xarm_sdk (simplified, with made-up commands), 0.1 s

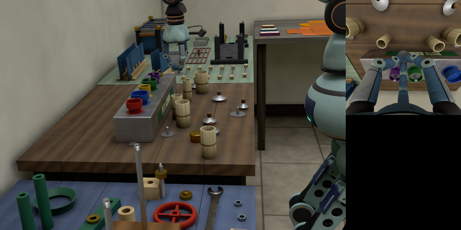R 507 -83 955, 0 -1 -100, 50 87 -1, 4, tips 0 -9 146, 10 5 146, -9 5 146. Base. Camera 252 1434 1352, 17 -92 -35, -98 -16 -6
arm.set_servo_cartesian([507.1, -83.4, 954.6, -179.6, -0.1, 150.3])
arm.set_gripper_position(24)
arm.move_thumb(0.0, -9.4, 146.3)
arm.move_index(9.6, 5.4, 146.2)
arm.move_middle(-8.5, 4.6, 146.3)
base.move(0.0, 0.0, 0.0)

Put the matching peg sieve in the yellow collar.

arm.set_servo_cartesian([542.4, -41.0, 966.0, -180.0, 0.0, 150.4])
arm.set_gripper_position(0)
arm.move_thumb(0.0, 3.8, 139.0)
arm.move_index(-7.3, -4.1, 135.1)
arm.move_middle(8.5, -4.7, 134.9)
